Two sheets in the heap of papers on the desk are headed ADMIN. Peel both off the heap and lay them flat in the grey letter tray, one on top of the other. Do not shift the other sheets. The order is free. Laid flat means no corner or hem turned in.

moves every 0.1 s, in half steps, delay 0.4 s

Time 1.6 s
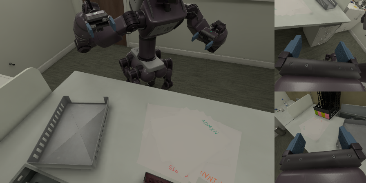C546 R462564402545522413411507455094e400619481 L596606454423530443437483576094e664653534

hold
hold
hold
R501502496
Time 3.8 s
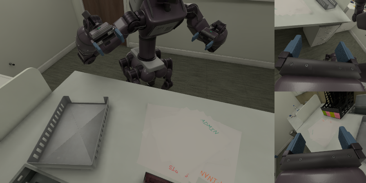C546 R475570380557519420420532450094e411628459 L596606454423530443437483576094e664653534

R570510448509494495500e542498436
R572512450509492495500e545496437
R576512448510492497500e546492439
R580518447510492499500e546488441
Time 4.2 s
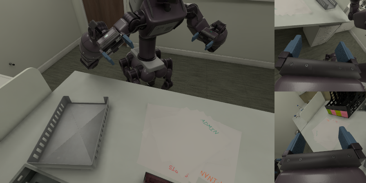C546 R486573368563520425425541448094e418630446 L596606454423530443437483576094e664653534

R584522448511492501500e549486442
R585532450511492503500e550486446
R587540449513492506500e551486450
R585548452513492508500
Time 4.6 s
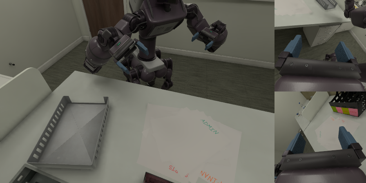C546 R502576357567523430429546447094e427629433 L596606454423530443437483576094e664653534

R585552456514492510500
R584560460514492512500
R583560463513492515500e548480459
R580560468514492517500e547476462
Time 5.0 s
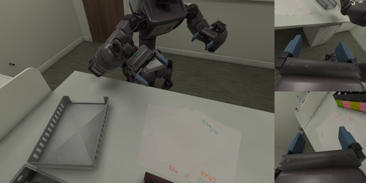C546 R520583347571531436431549447094e438626421 L596606454423530443437483576094e664653534

R574558470512492517500e547474464
R571558473510492518500e546476466
R565556475508494518500e545474469
R558552477506496519500e543472471
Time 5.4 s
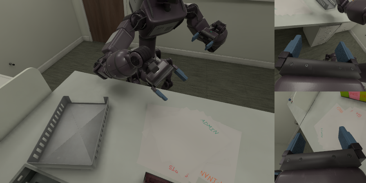C546 R540596338570546445429547448094e451621410 L596606454423530443437483576094e664653534

R550546480504496520500e542470474
R543544478504498520500e539468477
R537542478502498520500e537468478
R531536478500500521500e536468480
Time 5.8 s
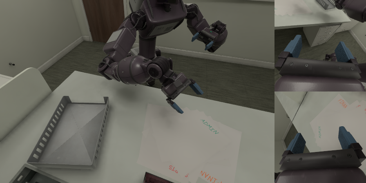C546 R554607332565558451425540447094e460615404 L596606454423530443437483576094e664653534

R522532478500500521500e534468483
R518526477500500519500e531466484
R514522477497500518500e527468485
R509518476497502518500e525470488
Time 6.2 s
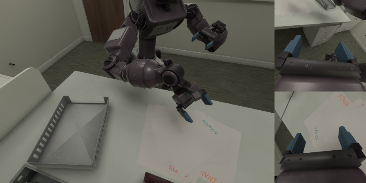C546 R561615328558567453422531446094e467610400 L596606454423530443437483576094e664653534

R505514477497502516500e524472490
R500510481497502516500e520474491
R498510480498502513500e518476492
R498508480497504511500e517478493
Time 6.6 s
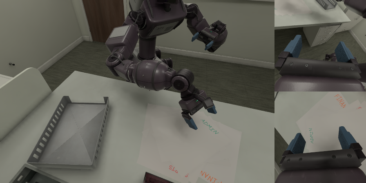C546 R565621322547574452417518447094e475602396 L596606454423530443437483576094e664653534

R496502482497504511500e515478495
R496498487497502509500e511480496
R496500487496502508500e510484497
R496504487498502507500e508490498
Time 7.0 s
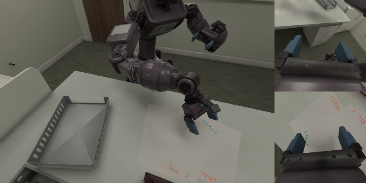C546 R565623318538578450415508448094e479597394 L596606454423530443437483576094e664653534

R495500491497502505500e506492498
R496498495499500504500e504494499
Re502494499
hold
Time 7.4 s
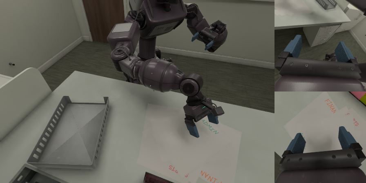C546 R564623315533579447414502449094e481594394 L596606454423530443437483576094e664653534

hold
hold
R513526483500502500481
R527554466500502500464
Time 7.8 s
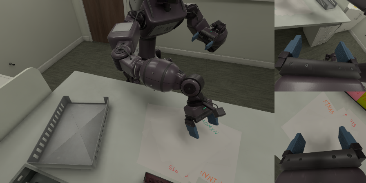C546 R563623314531579447414500449094e481593393 L596606454423530443437483576094e664653534

R533570460500502500500
R529564459498502501460
R526556464498502501460
R524558471500502500464
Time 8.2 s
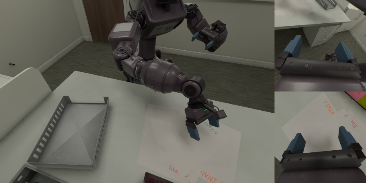C546 R566628311531579447414500450094e487595393 L596606454423530443437483576094e664653534

R517558480
R509550489
R503538495
R499530498
